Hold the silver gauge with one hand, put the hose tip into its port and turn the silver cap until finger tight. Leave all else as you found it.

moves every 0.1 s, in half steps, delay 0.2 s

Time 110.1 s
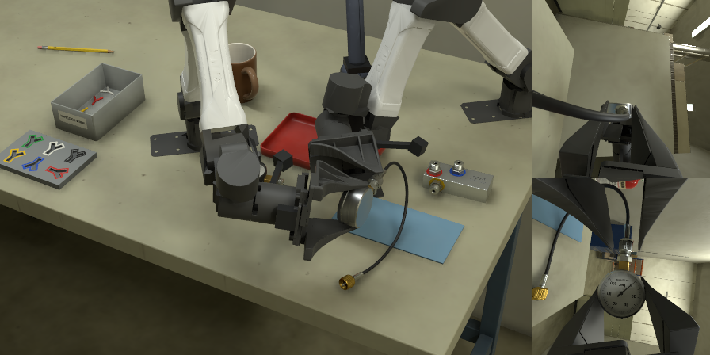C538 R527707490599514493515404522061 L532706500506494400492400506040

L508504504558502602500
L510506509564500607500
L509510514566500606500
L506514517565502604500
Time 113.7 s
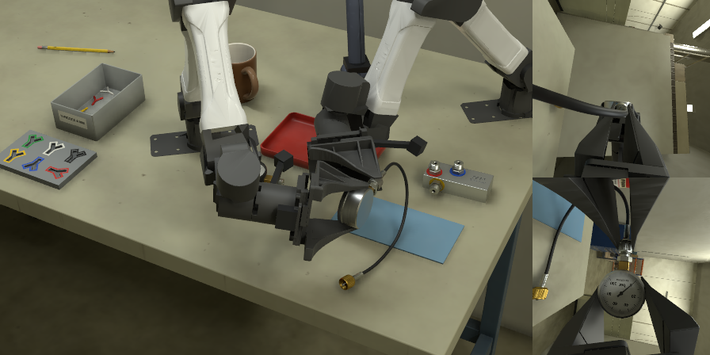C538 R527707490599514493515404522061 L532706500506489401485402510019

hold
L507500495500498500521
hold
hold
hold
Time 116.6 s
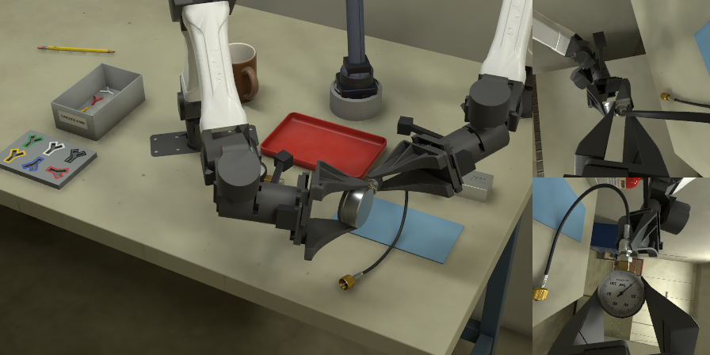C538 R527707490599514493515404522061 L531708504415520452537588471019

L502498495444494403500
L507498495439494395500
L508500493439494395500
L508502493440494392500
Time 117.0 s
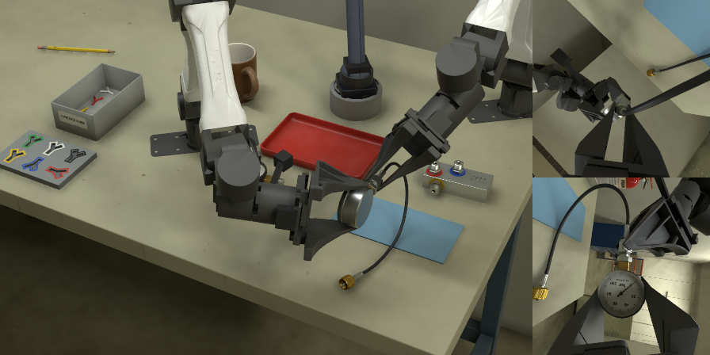C538 R527707490599514493515404522061 L531709503439548437579536450019

L507500491440496392500
L507496489440496392500
L505494490438496393500
L504494492437496391500
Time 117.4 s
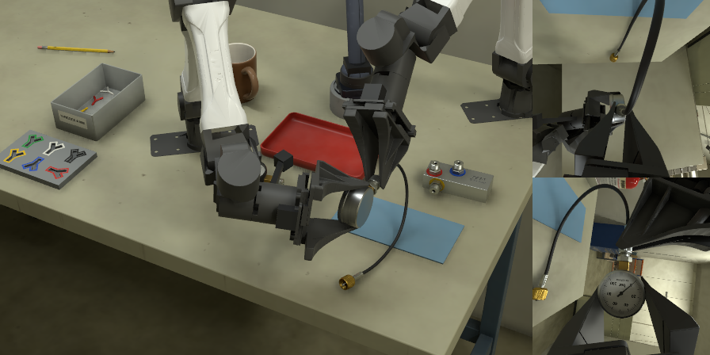C538 R527707490599514493515404522061 L533709502479547415576453455019

L500492494437498391500
L496488495437498391500
L497488497445496405500
L501488496458496430500
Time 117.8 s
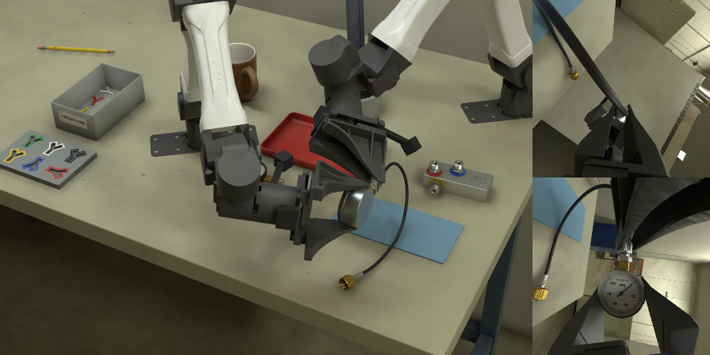C538 R527707490599514493515404522061 L533707500505511401519402490019

L503490497474496456500
L504494499486498479500
hold
hold
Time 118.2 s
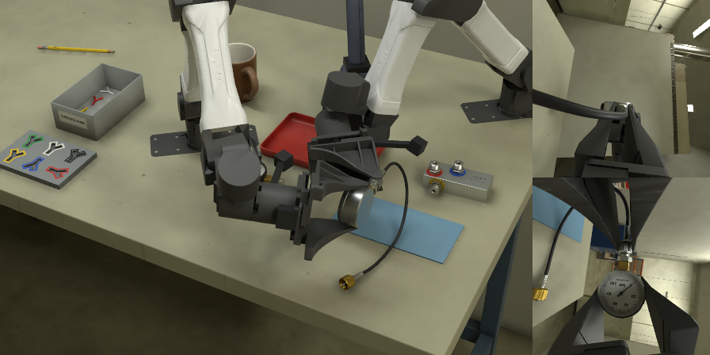C538 R527707490599514493515404522061 L532705500506488401484402511019

L505498496499498503521
hold
hold
hold
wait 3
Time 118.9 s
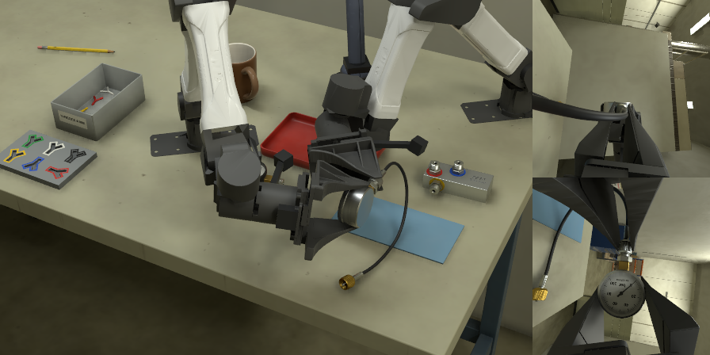C538 R527707490599514493515404522061 L532705500506488401484402511040

hold
L505498496501498502500
L504500499510500516500
L503500503521500535500
L506498500536502566500
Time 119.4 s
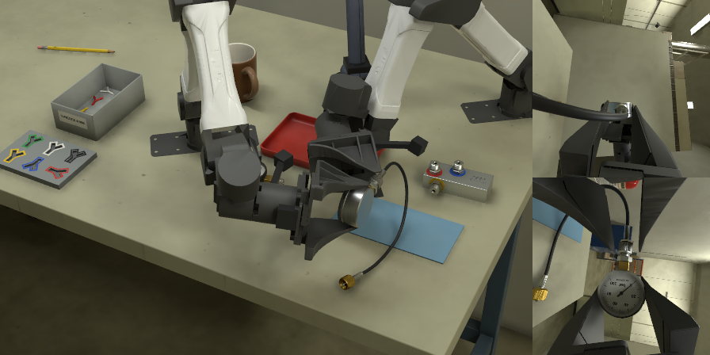C538 R527707490599514493515404522061 L532706500506491401487401508040

L508500499550502592500
L506504506559502606500
L506508511565500609500
L507514514565500604500
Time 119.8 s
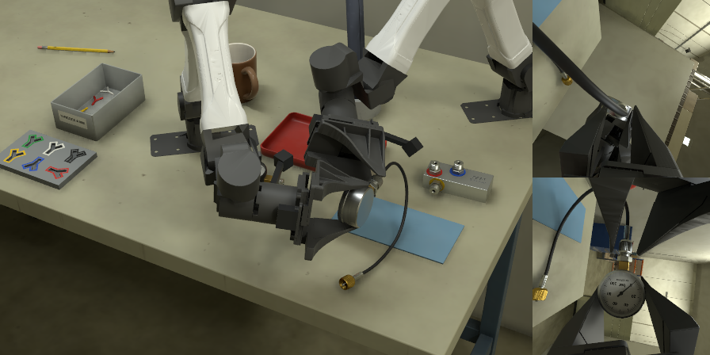C538 R527707490599514493515404522061 L532706499499524403542412477040

L506516517565502604500
L501508515563504605500
L494498513560504608500
L491496512560504608500
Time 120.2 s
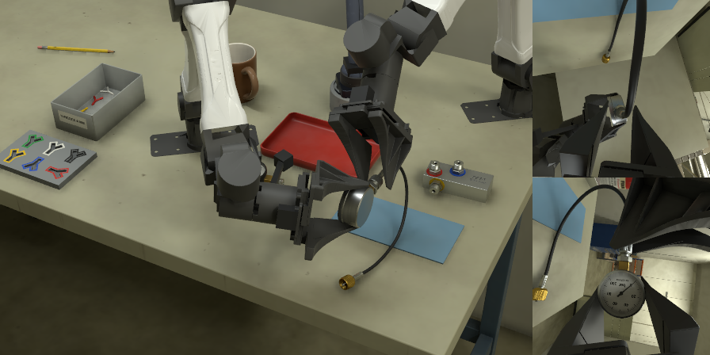C538 R527707490599514493515404522061 L533710501467552421584479450040

L493500511559506606500
L496500508559506604500
L498494505558504602500
L499494504549504582500
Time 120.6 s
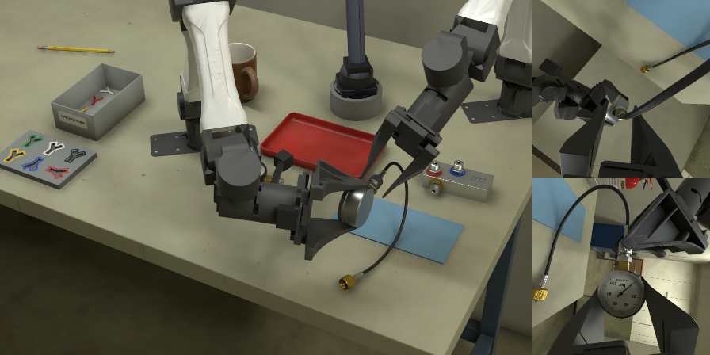C538 R527707490599514494515404522061 L531709503424536446561568459040

L503500503534504558460
L503502503518502532500
L501504504509502514500
hold
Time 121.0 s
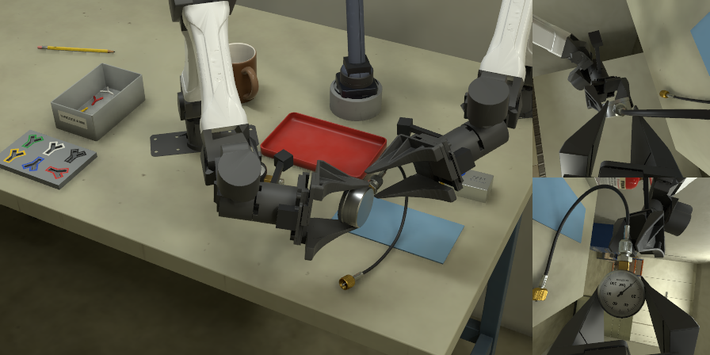C538 R527707490599514494515404522061 L531708504413516453531592475019

L501506502501502497500
L498502501493500486500
L497496499480498467500
L499496498463496439500
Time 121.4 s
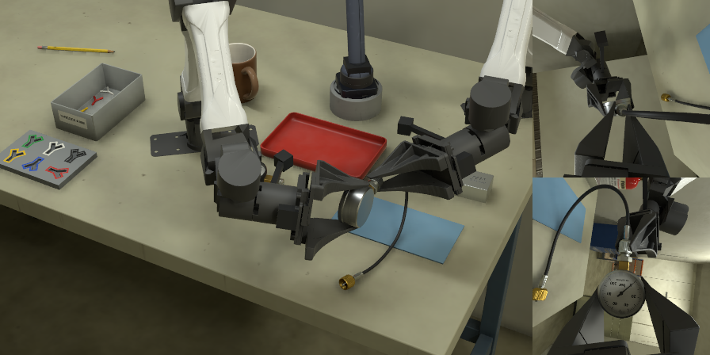C538 R527707490599514493515404522061 L530708504414518453533590473019

L501498497450496414500
L502498495443494399500
L506498494439494395500
L508500493441494394500
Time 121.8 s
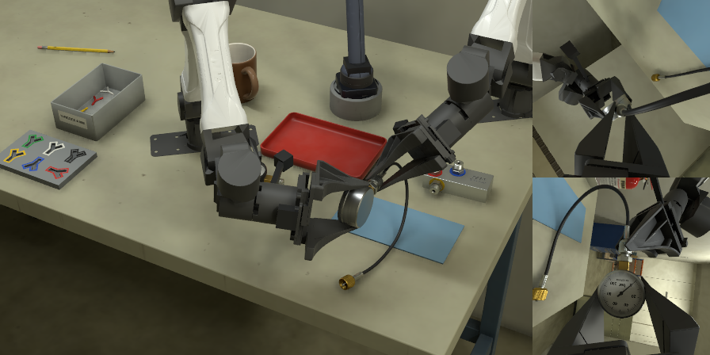C538 R527707490599514493515404522061 L531709503432544441573549453019

L508502493441494394500
L507498491441496394500
L507496489437496391500
L505496490437496391500
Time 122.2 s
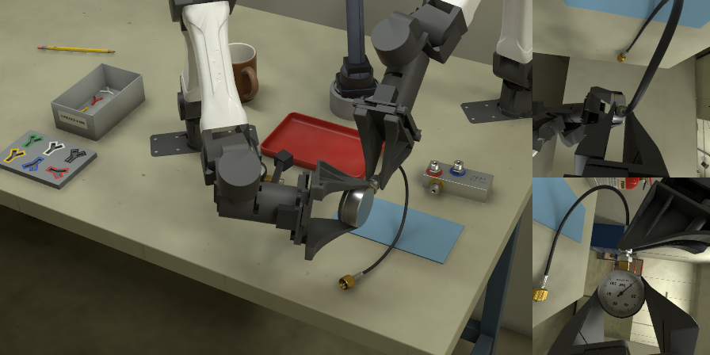C538 R527707490599514494515404522061 L532709502477548416578457454019

L504496492437496391500
L500492494437496391500
L496490495438496393500
L497488497450496414500
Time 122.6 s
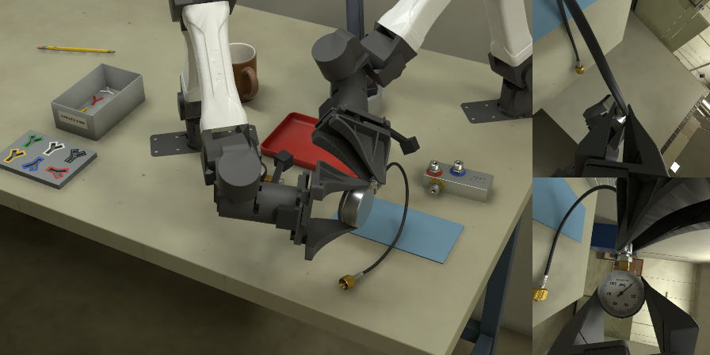C538 R527707490599514493515404522061 L533707500505513401522403488019

L501488496463496439500
L501490497479498465500
L503494497490498484500
hold
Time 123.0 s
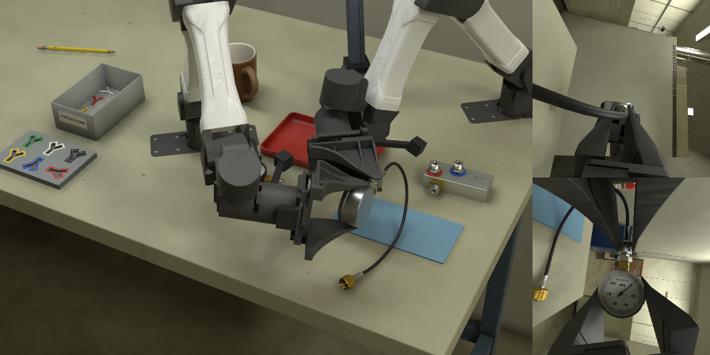C538 R527707490599514494515404522061 L532705500506489401485402510019

hold
L505498496498498501521
hold
hold
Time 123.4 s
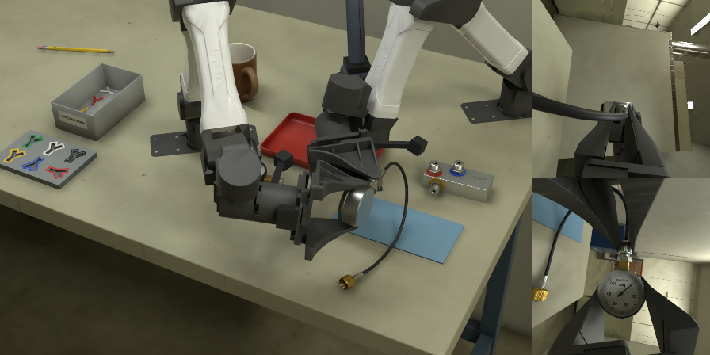C538 R527707490599514494515404522061 L532705500507488401484402511037

hold
L503498497501498502500
L504500499510500516500
L503502503520502533500
L506500500535502562500
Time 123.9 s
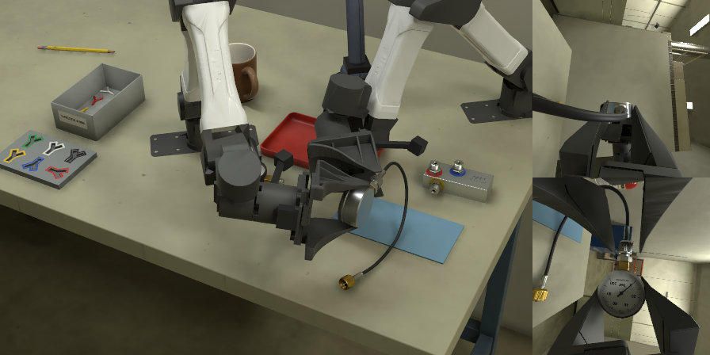C538 R527707490599514494515404522061 L532706500507489401485402510040

L508500497549502589500
L506502506558502602500
L507508512561500604500
L505514515562500601500
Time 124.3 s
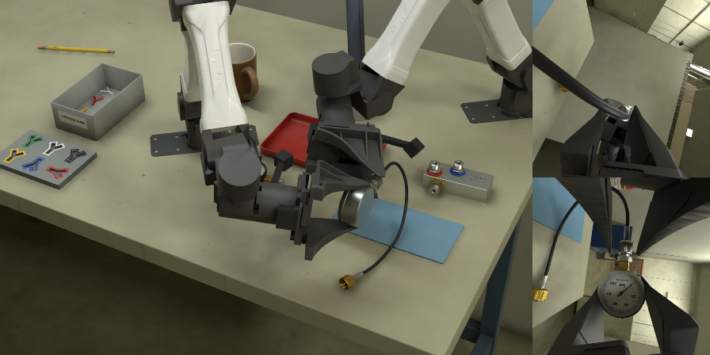C538 R527707490599514494515404522061 L532706499499523403540411478040

L505516515564502600500
L501506515562504603500
L496496512559504604500
L493496511557504605500
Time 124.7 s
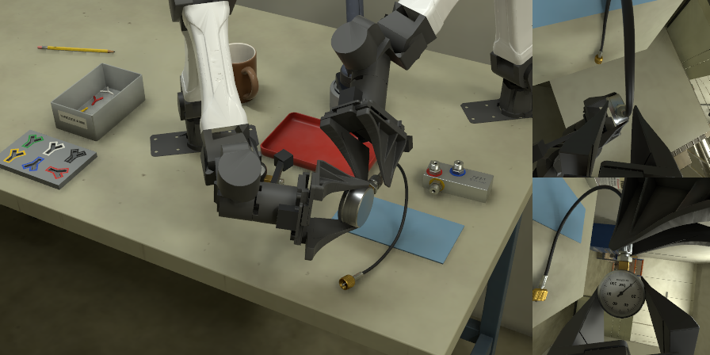C538 R527707490599514494515404522061 L533709501470552420583473451040

L494502508558504602500
L496500508560506602500
L496494506559506604500
L497494503555504601500
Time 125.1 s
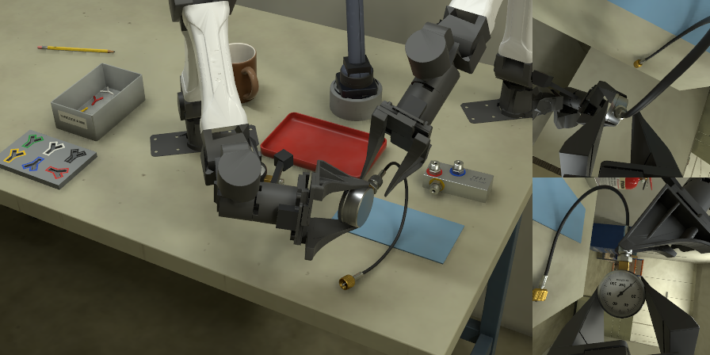C538 R527707490599514494515404522061 L531710503435546439576544452040

L499500504556504597500
L502502506547506579500
L501504508534506554460
L500500506517502530500
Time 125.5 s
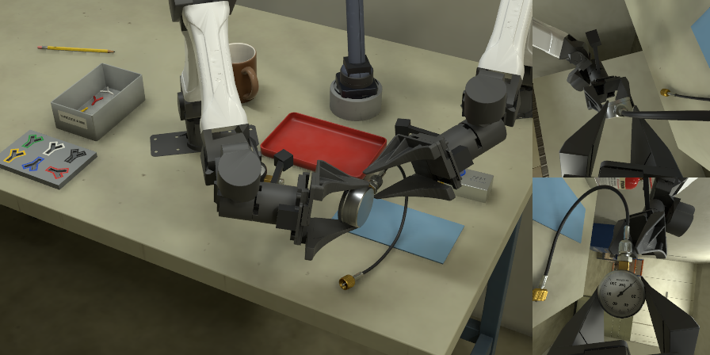C538 R527707490599514494515404522061 L530709503412509454519597482040

L501502504507500512500
L504506501503500503500
hold
L497502503493502488500
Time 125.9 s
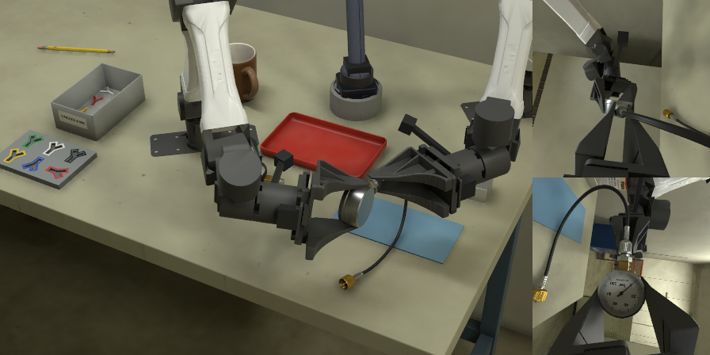C538 R527707490599514494515404522061 L530708504411500455505599490019

L494496502482500474500
L497496499471498455500
L497496499462496435500
L499496498453496423500
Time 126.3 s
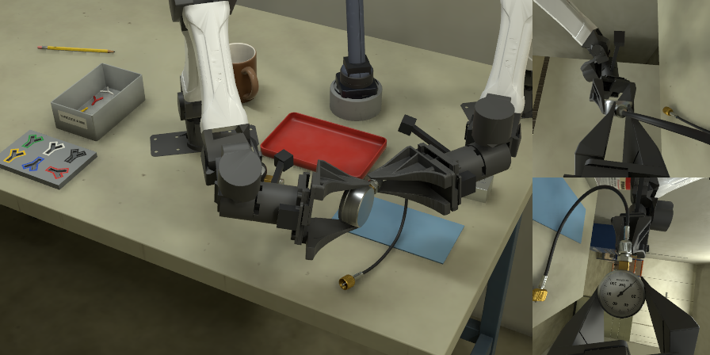C538 R527707490599514494515404523061 L530708504411507455516597483019

L501496497452496420500
L503494497452496420500
L504494494452496420500
L504496494453496417500
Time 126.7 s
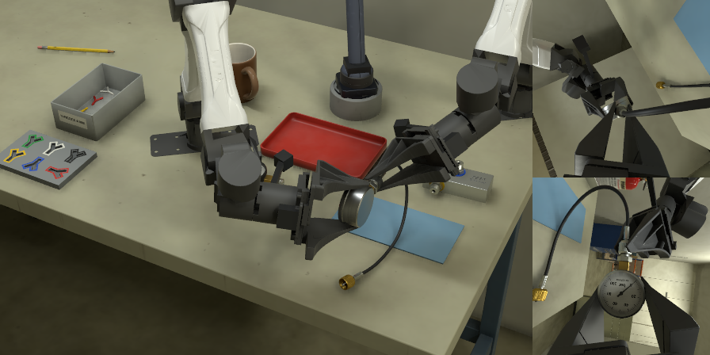C538 R527707490599514494515404522061 L530709503427540444566561456019

L505500496453496417500
L505500496453498417500
L506498494453498417500
L504498492452498415500
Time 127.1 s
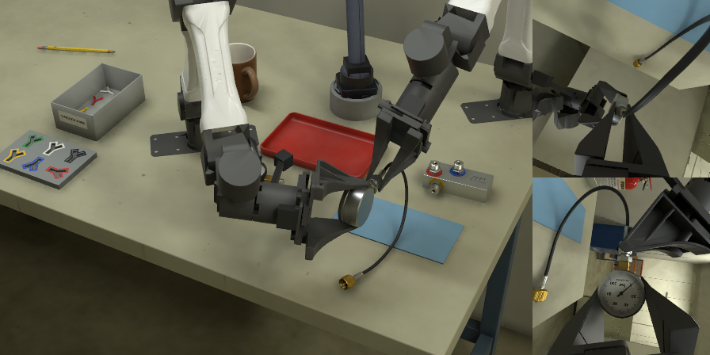C538 R527707491599514494515404522061 L532709502457553427586499449019

L504496492451498418500
L502496493452498415500
L502498493452498415500
L500496494452498415500
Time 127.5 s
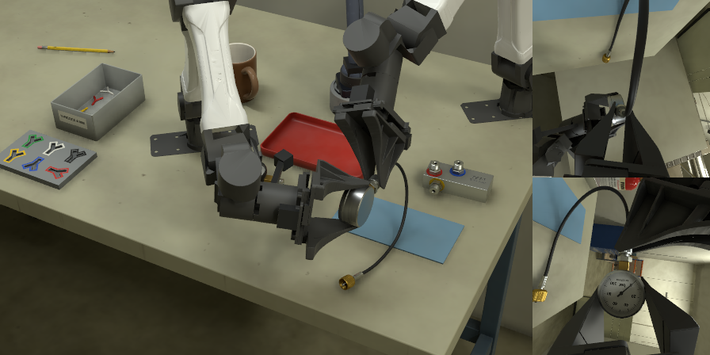C538 R527707491599514494515404523061 L533709501487542410568438461019

L498494494453500417500
L499494496462498429500
L501498497473498448500
L504500499486500467500
